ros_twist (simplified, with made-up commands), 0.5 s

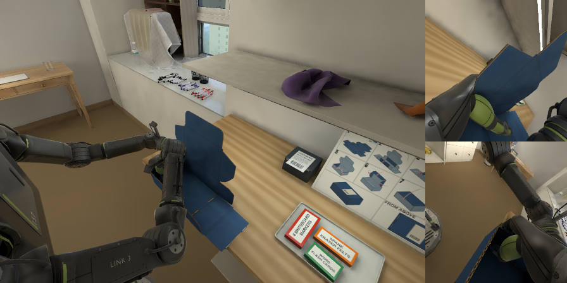R 441 103 887, 0 -2 -100, -18 98 -2, 4, tips 15 40 122, 21 60 125, 4 59 124, -13 61 121, -28 60 110. L 575 60 962, -16 -99 -6, -99 16 0, 96, tips 15 11 123, 21 -106 124, 4 -106 126, -13 -107 122, -28 -103 103. Base. Camera 230 -463 1518, 53 59 -61, 75 -66 1

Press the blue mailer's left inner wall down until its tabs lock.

right_twist: {linear: {x: -0.004, y: 0.000, z: 0.002}, angular: {x: 0.00, y: 0.00, z: 0.00}}
right_gripper: {position: 0.000}
right_thumb: {thumb_x: 0.000, thumb_y: 0.003, thumb_z: -0.001}
right_index: {index_x: 0.000, index_y: -0.003, index_z: -0.001}
right_middle: {middle_x: 0.001, middle_y: -0.002, middle_z: 0.000}
right_ring: {ring_x: 0.000, ring_y: -0.009, ring_z: 0.000}
right_little: {little_x: 0.002, little_y: -0.003, little_z: 0.000}
left_twist: {linear: {x: -0.002, y: 0.000, z: 0.001}, angular: {x: 0.00, y: 0.00, z: 0.00}}
left_gripper: {position: 0.096}
left_thumb: {thumb_x: 0.000, thumb_y: 0.000, thumb_z: 0.000}
left_index: {index_x: 0.000, index_y: 0.000, index_z: 0.000}
left_middle: {middle_x: 0.000, middle_y: 0.000, middle_z: 0.000}
left_ring: {ring_x: 0.000, ring_y: 0.000, ring_z: 0.000}
left_little: {little_x: 0.000, little_y: 0.000, little_z: 0.000}
cmd_vel: {linear: {x: 0.000, y: 0.000}, angular: {z: 0.000}}
